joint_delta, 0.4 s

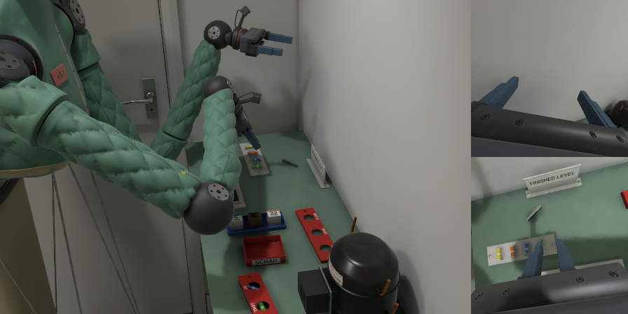R joints 59 14 -83 113 -148 95 78, 637 177 113, 48 9 -87, 20 -98 1, 25. L joints 18 -7 19 134 31 -76 155, 729 298 374, 96 -28 -11, -27 -96 3, 110. Torso joints 809. Camera 679 -1462 986, -6 87 -49, 100 4 -5

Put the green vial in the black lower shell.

R481466459442469459523500 L500500499500500500500500
